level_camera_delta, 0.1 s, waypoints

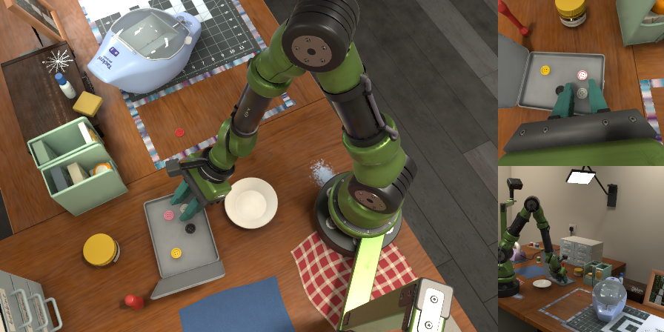R -139 876 278, -53 78 -33, -54 0 84, 29. Camera 1649, -1 92 39, 100 1 0

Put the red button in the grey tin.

R500460530499513501500
